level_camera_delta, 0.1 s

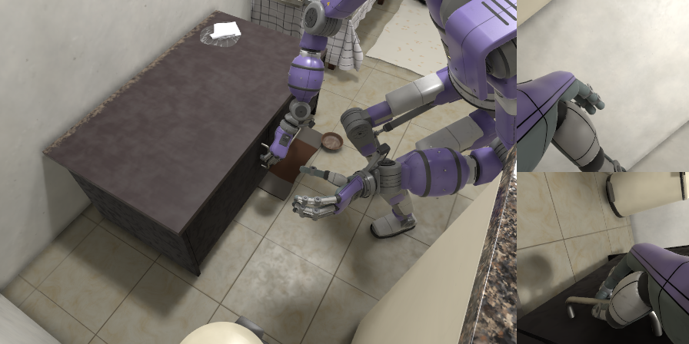R 37 1059 822, -52 84 17, -15 11 -98, 0, tips 15 40 124, 18 58 125, 5 49 123, -12 51 122. L 97 661 437, -97 -6 23, 21 18 96, 83, tips 15 2 124, 21 -95 126, 4 -96 125, -13 -97 122. Camera 1295, 0 81 58, 100 0 0

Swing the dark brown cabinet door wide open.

R511500488500502499500t505534482i501477489m500495497r500500500 L497506508491506492480t500488500i500511500m500512500r500512500
